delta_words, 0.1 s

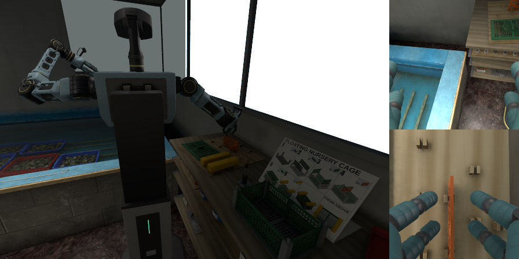R 280 502 1322, -13 90 41, 88 -9 47, 33, tips 18 -24 131, 19 24 131, -19 24 131, -19 -24 131. L -636 52 1181, 59 60 54, 56 17 -81, 112, tips 19 66 131, 19 -66 131, -19 -66 131, -19 66 131. Base. Camera 641, 1 34 94, 100 -2 0

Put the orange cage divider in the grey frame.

R down 7 near 1 close 6t500505500i500495500m500496500r500505500 L right 0 B500500500
